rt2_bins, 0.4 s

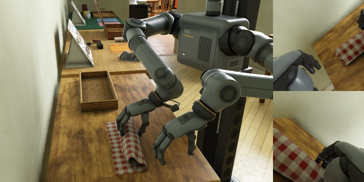R 557 124 52, 23 -10 -97, 90 -36 25, 49, tips 17 13 124, 26 79 125, 6 77 124, -15 74 122. L 569 376 122, 1 0 -100, -92 39 -1, 74, tips 17 -1 124, 28 -92 125, 6 -92 125, -17 -92 121. Base. Camera 1006 828 578, -51 -76 -40, -83 55 1

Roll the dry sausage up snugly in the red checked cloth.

0 133 126 127 163 211 135 165 128 127 128 128 128 128 128 128 128 128 128 128 128 128 128 128 128 128 58 128 128 128 128 128 128 128 128 128 128 128 128 128 128 128
